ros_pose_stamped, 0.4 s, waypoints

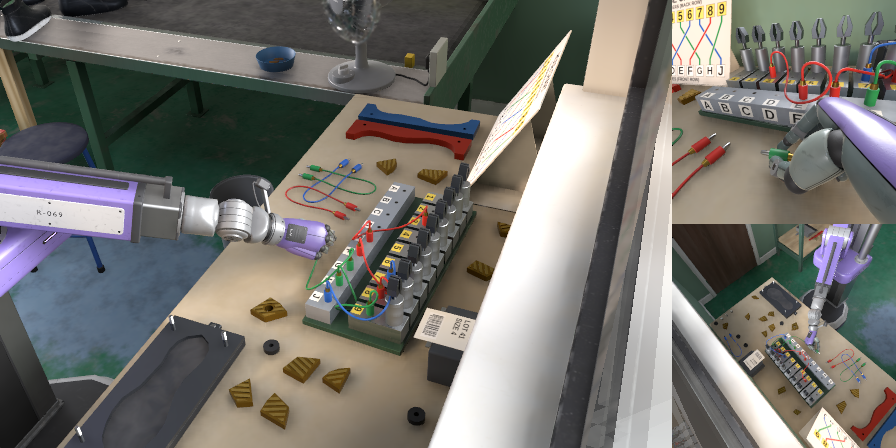R 615 403 25, 4 71 -70, 100 1 7, 0, tips 17 38 121, 16 62 122, 7 32 71, -8 28 66, -17 31 57. Base. Camera 1142 -647 962, -34 71 -61, 92 40 -4
pose: {position: {x: 0.6150, y: 0.4027, z: 0.0246}, orientation: {x: -0.640, y: -0.666, z: -0.292, w: 0.249}}
gripper: {position: 0.0000}
thumb: {thumb_x: 0.0170, thumb_y: 0.0380, thumb_z: 0.1205}
index: {index_x: 0.0158, index_y: 0.0619, index_z: 0.1221}
middle: {middle_x: 0.0067, middle_y: 0.0318, middle_z: 0.0714}
ring: {ring_x: -0.0082, ring_y: 0.0284, ring_z: 0.0657}
little: {little_x: -0.0165, little_y: 0.0307, little_z: 0.0566}
base: {forward: 0.0000, left: 0.0000, turn_left: 0.000}

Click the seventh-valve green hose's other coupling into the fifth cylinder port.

pose: {position: {x: 0.6150, y: 0.4027, z: 0.0606}, orientation: {x: -0.641, y: -0.664, z: -0.292, w: 0.248}}
thumb: {thumb_x: 0.0159, thumb_y: 0.0421, thumb_z: 0.1194}
index: {index_x: 0.0169, index_y: 0.0560, index_z: 0.1212}
middle: {middle_x: 0.0067, middle_y: 0.0327, middle_z: 0.0716}
ring: {ring_x: -0.0082, ring_y: 0.0293, ring_z: 0.0635}
little: {little_x: -0.0160, little_y: 0.0300, little_z: 0.0579}
base: {forward: 0.0004, left: -0.0003, turn_left: 0.001}
